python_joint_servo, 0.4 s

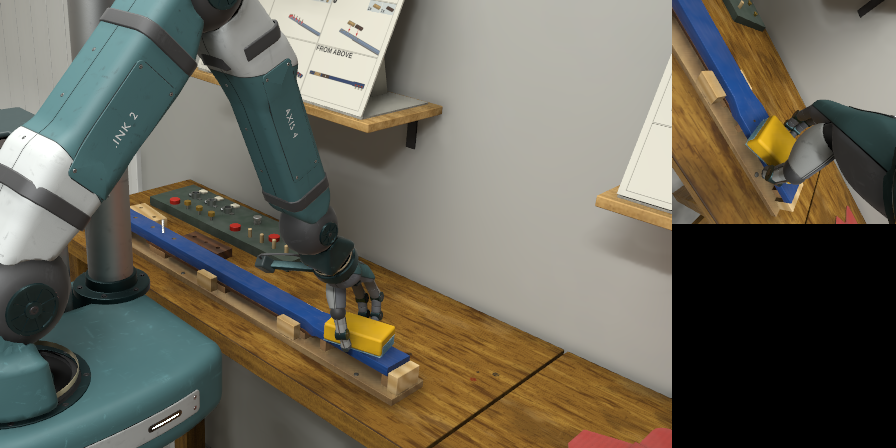R joints -93 34 122 -15 -18, 33 515 936, 19 6 -98, -30 96 0, 55, tips 15 12 124, 21 82 125, 4 82 125. Torso joints 709. Base. Camera 722 -249 1547, -64 66 -39, 70 71 5
arm.servo_j([-1.616, 0.595, 2.129, -0.257, -0.321])
arm.gripper.move(0.055)
arm.move_thumb(0.015, 0.012, 0.124)
arm.move_index(0.021, 0.082, 0.125)
arm.move_middle(0.004, 0.082, 0.125)
torso.move(0.709)
base.move(0.000, 0.000, 0.000)

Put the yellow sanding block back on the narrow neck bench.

arm.gripper.move(0.030)
arm.move_thumb(0.016, 0.033, 0.121)
arm.move_index(0.020, 0.067, 0.124)
arm.move_middle(0.004, 0.073, 0.123)
